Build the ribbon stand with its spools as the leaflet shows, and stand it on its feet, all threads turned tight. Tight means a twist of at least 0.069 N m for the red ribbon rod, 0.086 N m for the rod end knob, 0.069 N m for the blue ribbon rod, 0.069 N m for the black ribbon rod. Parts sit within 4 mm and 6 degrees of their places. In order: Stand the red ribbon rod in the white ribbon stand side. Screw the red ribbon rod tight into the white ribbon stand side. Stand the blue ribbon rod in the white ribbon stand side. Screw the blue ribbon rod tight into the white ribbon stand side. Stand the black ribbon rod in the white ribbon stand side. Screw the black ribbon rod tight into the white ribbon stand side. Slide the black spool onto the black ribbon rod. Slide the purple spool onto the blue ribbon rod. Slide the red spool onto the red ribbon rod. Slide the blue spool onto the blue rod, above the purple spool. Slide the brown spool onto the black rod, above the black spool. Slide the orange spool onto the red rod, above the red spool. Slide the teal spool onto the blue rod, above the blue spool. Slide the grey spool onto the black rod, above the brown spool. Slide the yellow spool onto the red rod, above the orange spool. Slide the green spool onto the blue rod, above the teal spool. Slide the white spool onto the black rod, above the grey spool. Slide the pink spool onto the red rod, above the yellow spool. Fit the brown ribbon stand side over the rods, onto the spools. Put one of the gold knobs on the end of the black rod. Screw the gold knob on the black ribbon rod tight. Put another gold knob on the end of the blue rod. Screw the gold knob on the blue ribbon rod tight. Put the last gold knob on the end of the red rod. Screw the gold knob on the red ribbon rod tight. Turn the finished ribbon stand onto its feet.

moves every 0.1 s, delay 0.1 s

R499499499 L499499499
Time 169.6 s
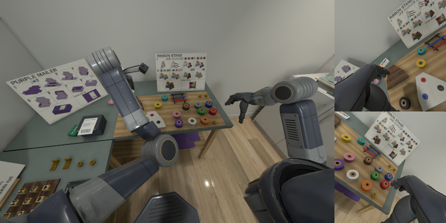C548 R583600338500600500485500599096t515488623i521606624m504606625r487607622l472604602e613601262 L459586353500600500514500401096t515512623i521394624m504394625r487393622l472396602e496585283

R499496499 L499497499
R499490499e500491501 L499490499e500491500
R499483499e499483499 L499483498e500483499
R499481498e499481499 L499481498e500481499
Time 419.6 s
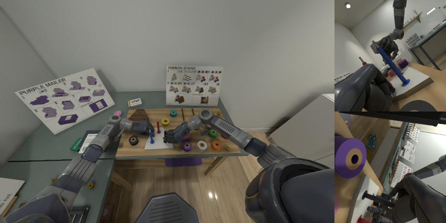C547 R501638328420550533462501408010t515529624i515565626m506543573r490540566l478539559e602604282 L479654339565576493425565510000t521456580i517450625m506456575r490460566l477462559e420615276

hold
R499500500500503500500t500504500i501495500
R498500500500505500500
Rt500504500i501495500
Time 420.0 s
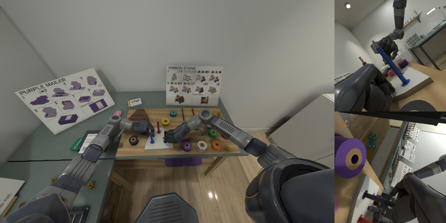C548 R501638329421550535460501408009t515530624i515564626m506543574r490540566l478539559e602605281 L479654338565576493425565510000t521456580i517450625m506456575r490460566l477462559e420615276

R499500499500501500500t499504500i500495500 Li501508496
R499500500500501500500t500504500i500495500
Rt500502500i500498500
R500500500500501500500t502515495i503484494m500500499r500500499l501500499
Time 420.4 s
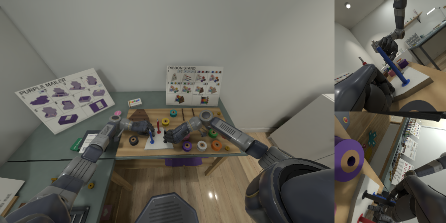C547 R501638329422550537457500410002t515534625i516559626m506543574r490540566l478539559e602605280 L479654338565576493425565510000t521456580i517450625m506456575r490460566l477462559e420615276

Rt503530486i506469484m500500497r500500497l501500497
Rt506540476i509460473 Li501508497
Rt505539477m500500497r500500497
R500500500500501499500t505540477i509459473m500500497r500500497l500500498
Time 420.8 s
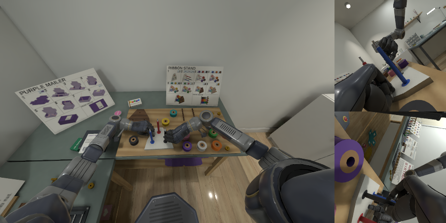C547 R501638329422550538456500410000t515537624i516557626m506544572r490540564l479539557e602606279 L479654338565576493425565510000t521456580i517450625m506456575r490460566l477462559e420615276

Rm500500497l500500498
Rm500500497r500500497l501501498
R500500499500501500500m500500497r500501497l501501498
R499500499500506500500e505501493
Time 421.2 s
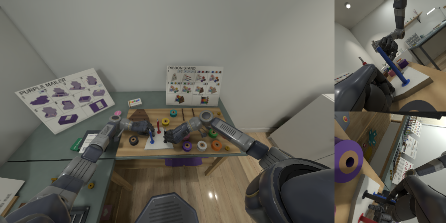C547 R501638329423551539455501411000t515537624i516557625m506544568r490540560l479540554e602605279 L479654338565576493425565510000t521456580i517450625m506456575r490460566l477462559e420615276

R499500498501510500500m500500497r500501497l500500498 Li501507497
R499500498501512500500
R499500498500513500500 Li501507497
R499500498500513500500m500501498r499501499l500501499e506501485 Li501507497
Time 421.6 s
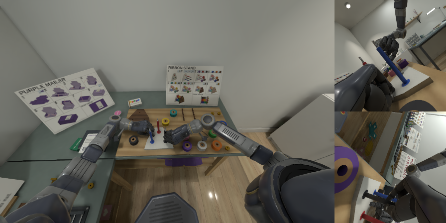C547 R501638328427550547446501416000t515537624i516557625m507544566r490541558l479540552e605606274 L479654338565576493425565510000t521456580i517450625m506456575r490460566l477462559e420615276

R498500499500512500500 Li501507497
R498500499500512500500 Li501507497
R498500499500513500500 Li501507497
R498500499501513500500 Li501507497
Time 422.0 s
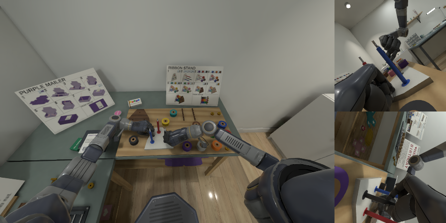C547 R501638328439550561430501429000t514537624i516556625m507545563r490542556l479541551e607607268 L479654339565576493425565510000t521456580i517450625m506456575r490460566l477462559e420615276

R499500499501511500500t508540477i509460475m500500499r500501499l500501500e506495494 Li501507497
R499500499500507500500 Li501507497
R500500500
Li501507497
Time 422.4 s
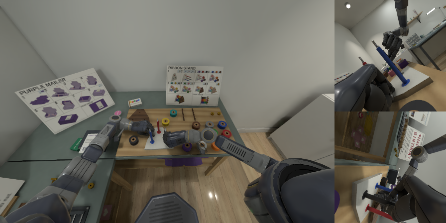C547 R500638328449550570420500440000t514536624i516556625m507545563r490543556l478542551e609606266 L479654339565576493425565510000t521456580i517449625m506456575r490460566l477462559e420615276

Li501507497
R500500500501501500500 Li501507497
R500500500501503500500 Li501507497
R499500500500505500500
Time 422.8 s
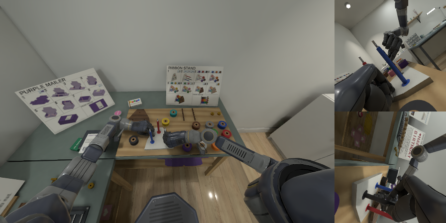C547 R500638328449550570419501441000t514536624i516556625m507545562r490543556l478542551e609606265 L479654339565576493425565510000t521456580i517449625m506456575r490460566l477462559e420615276

R499500501500507499500
R499500501500507499500
R499500501500506500500
R499500501501506500500t508541476i509461476e501500500 Li501507497
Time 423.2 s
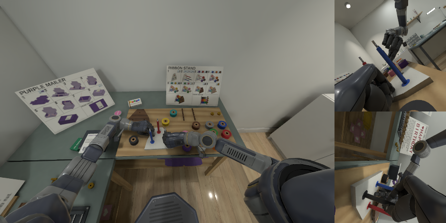C547 R500638328456550574414501449000t514536624i516556625m507545562r490543556l478542551e610604266 L479654339565576493425565510000t521456580i517449625m506456575r490460566l477462559e420614276

R499500501 Li501506497
hold
R500500501500501500500
hold
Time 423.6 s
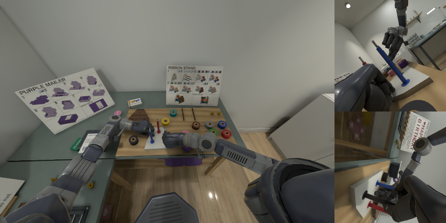C547 R500638328459550576412501452000t514536624i516556625m507545562r490543556l478542551e610604266 L479654339565576493425565510000t521456580i517449625m506456575r490460566l477462559e420614276

R499500502
R499500500500500500500
Rt502530482i507470480
R498500503t501526486i506474484m500500501
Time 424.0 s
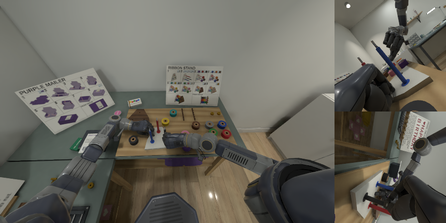C547 R501638327459550576412501453000t518543622i517550623m507545562r490543556l478542551e610604265 L479654339565576493425565510000t521456580i517449625m506456575r490460566l477462559e420614276

Rt500521490i504479488r500500501l500499501
Rt500518492i504482490m500500502
R497500504t498512495i502487493m500500502r500499502l501499502
Rt497498499i500502499m500500504r500497503l501499504
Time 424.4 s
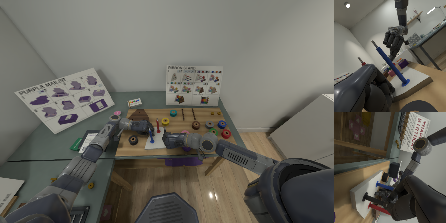C547 R501638327459550576412501453000t519542622i517551624m507545563r490543556l478541552e610603265 L479654339565576493425565510000t521456580i517449625m506456575r490460566l477462559e420614276

R497500504t496486502i498515502m500497507r500499505l501498506
Rt496484502i498517502m500499508r500499504l500499503
Rt496483502i498516502l500500502 L500512496
R498500500500500500500t498491501i499507501m499501503r500500502l500500502 L500511496
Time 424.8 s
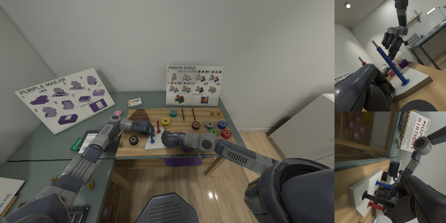C547 R500638328460550577412501453010t516529624i515565625m507543572r490541562l478540557e610604266 L479654339565576493425565510000t521456580i517449625m506456575r490460566l477462559e420614276

R500490499t500498500i500502500m499500502r500500502 L500500496
R500477498r500500502 L500486496499500501500
R500462497t500502500i500499500r500500502l501500501 L499475497
R500452496r500500502 L498471499500500499500i500499500
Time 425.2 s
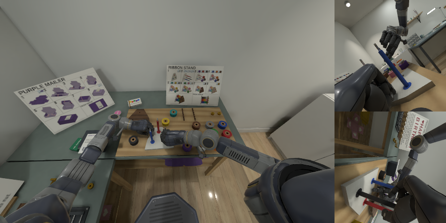C548 R500633328460550577412501453017t515524624i515569626m506543574r490540564l478540559e611603265 L479651337564576492424565509000t521456580i518455623m506456575r490460566l477462559e419615274

R500458496501500499500t500501500 L499480498i499497501
R500471498
R500484499500500500500 Li499496501
Li500498501
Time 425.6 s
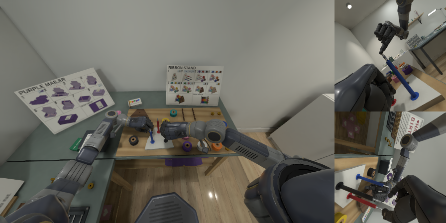C548 R501615327460550577412502453016t515526624i515569626m506543574r490540566l479540559e612600269 L479643337565576492425565509000t521456580i518454624m506456575r490460566l477462559e417615273

hold
L500499499
hold
hold
Ri500501500
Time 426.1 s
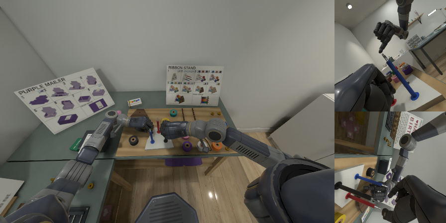C548 R501614327460550577412501453016t515526624i515569626m506543574r490540566l479540559e612599269 L479643337565576492425565509000t521456580i518452624m506456575r490460566l477462559e417615273

Rt500494501i501509501m500501507
Rt500481502i501520502m499507527
Rt500469501i504528500m499533546
Rt500469498i507527497m499557542
Rt500479497i506518496m501548524
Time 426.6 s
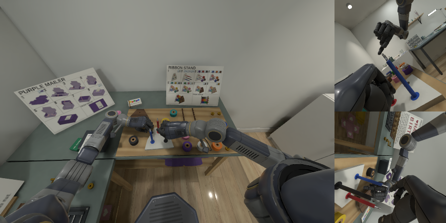C548 R501614327460550577412501453046t515508627i516589628m505551603r490540566l479540559e612599269 L479643337565576492425565509000t521456580i518452624m506456575r490460566l477462559e417615273

Ri505509497m502531503
Rm501514499
Rm501508499
Ri500502499
